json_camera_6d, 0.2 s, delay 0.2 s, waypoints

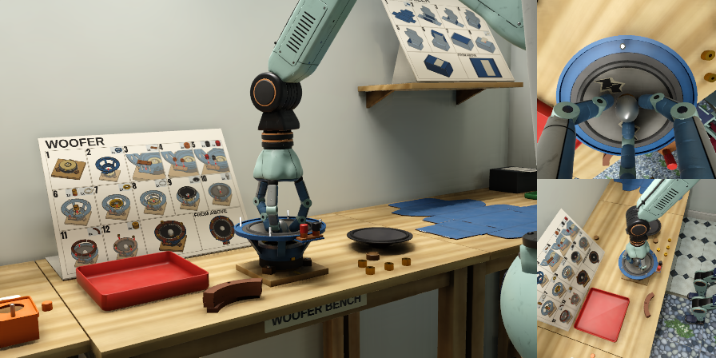R 21 89 1039, 3 99 14, 69 8 -72, 36, tips 0 -28 147, 23 13 147, -20 15 146. Base. Camera 321, -3 -99 -14
{"arm": {"position": [0.021, 0.089, 1.039], "rotation": [0.722, -0.116, 0.682, 0.692, 0.081, -0.718], "gripper": 0.036, "thumb": [0.000, -0.028, 0.147], "index": [0.023, 0.013, 0.147], "middle": [-0.020, 0.015, 0.146]}, "base": [0.000, 0.000, 0.000]}

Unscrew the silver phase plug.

{"arm": {"position": [0.021, 0.090, 1.039], "rotation": [0.982, -0.054, 0.180, 0.185, 0.131, -0.974], "gripper": 0.039, "thumb": [0.000, -0.028, 0.147], "index": [0.023, 0.013, 0.147], "middle": [-0.022, 0.014, 0.147]}, "base": [0.000, 0.000, 0.000]}
